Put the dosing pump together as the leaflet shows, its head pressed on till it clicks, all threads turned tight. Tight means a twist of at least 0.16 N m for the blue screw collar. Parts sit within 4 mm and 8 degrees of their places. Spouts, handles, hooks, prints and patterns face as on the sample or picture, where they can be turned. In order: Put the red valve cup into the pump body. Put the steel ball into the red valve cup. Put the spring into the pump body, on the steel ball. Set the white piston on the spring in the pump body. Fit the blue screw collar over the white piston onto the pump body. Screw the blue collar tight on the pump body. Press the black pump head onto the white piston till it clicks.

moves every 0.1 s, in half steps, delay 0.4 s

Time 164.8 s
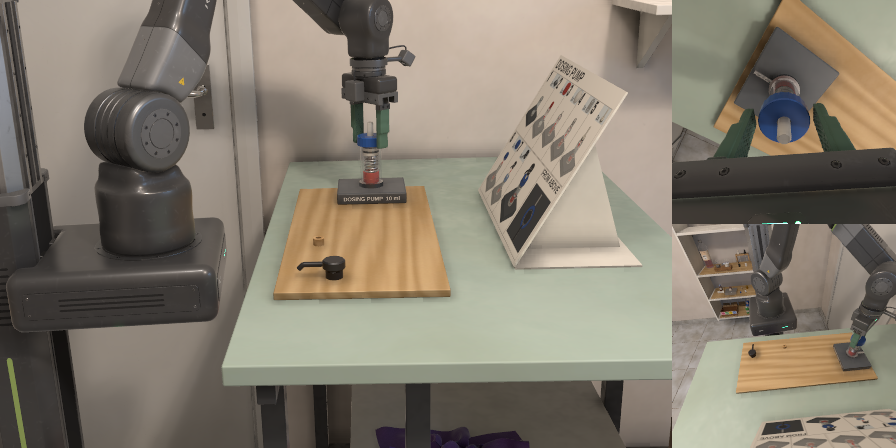C518 R512585643500600500561500421060e456464604

hold
hold
R498498500500508500500
R498500500500546500500
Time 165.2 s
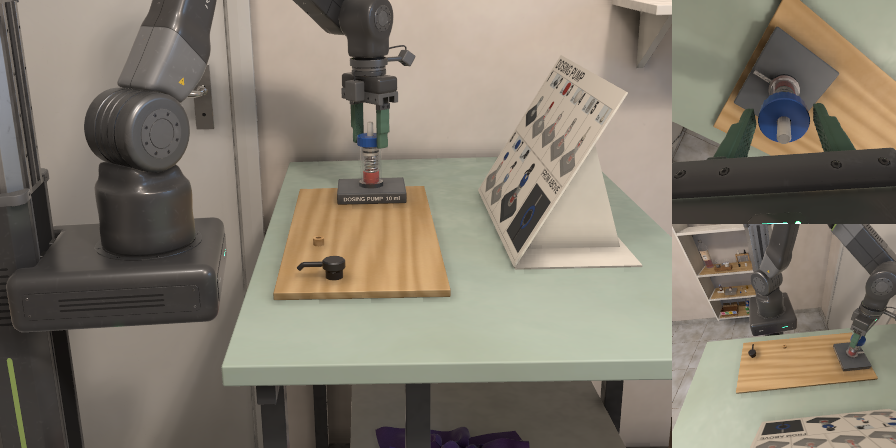C518 R512585643500600500561500421059e456464604

R498500500500586500500
R499500498500606500500
R499500498500610500500
R499500498500610500500
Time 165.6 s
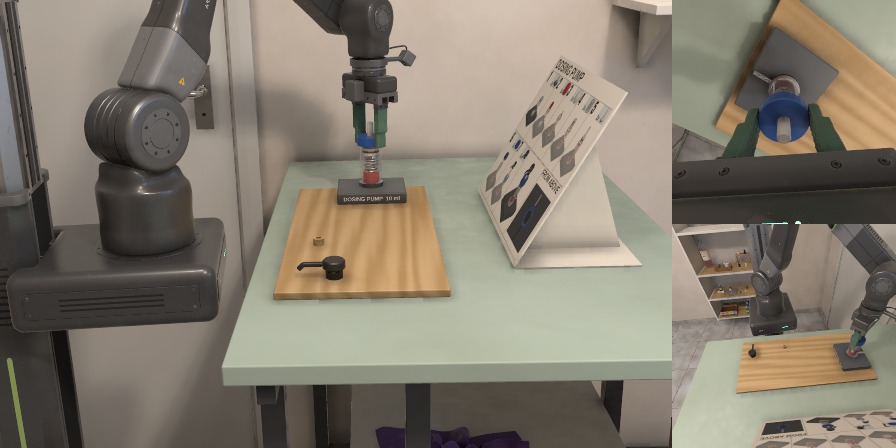C518 R512585643500600500556500417049e456464604

R499500498500610500500
R499500498500612500500
R499500498500612500500
R499500498500610500500
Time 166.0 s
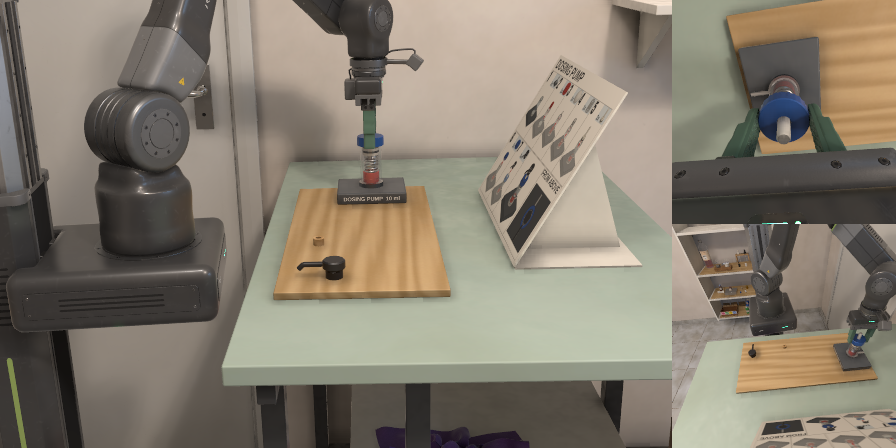C518 R512585643500600500483500401049e456464604

R499500498500610500500
R499500498500612500500
R499500498500612500500
R499500498500610500500
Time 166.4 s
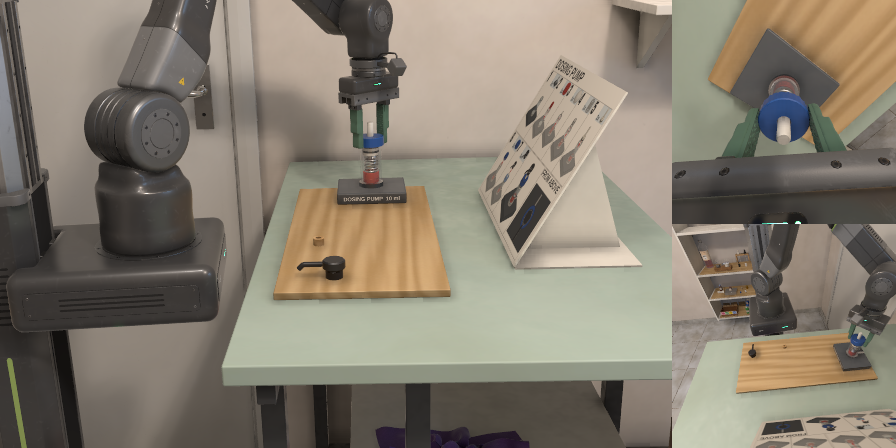C518 R512585643500600500417500445049e456464604

R499500498500610500500
R499500498500612500500
R497500497500612500500
R497500497500610500500
